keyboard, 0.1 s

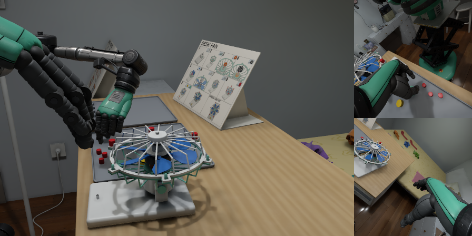R -150 120 274, 0 100 0, 92 0 40, 96, tips 15 -12 123, 21 106 124, 4 106 125, -13 107 122, -28 104 102. L -201 355 822, -21 98 6, 28 0 96, 11, tips 15 -28 124, 15 -65 126, 6 -43 74, -10 -40 66, -22 -39 59. Base. Camera 442, 0 34 94, 100 1 0

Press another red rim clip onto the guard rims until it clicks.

-
